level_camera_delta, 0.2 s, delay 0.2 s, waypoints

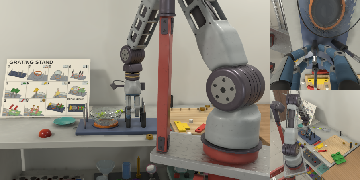R -9 368 1153, 1 100 -1, -6 1 100, 13, tips 19 -15 146, 18 14 146, -18 5 143, -18 -6 143. Base. Camera 1281, 0 22 97, 100 0 0

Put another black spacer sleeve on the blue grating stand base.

R500500500501501501512t500492500i500507500m500510501r500491501 B500500500
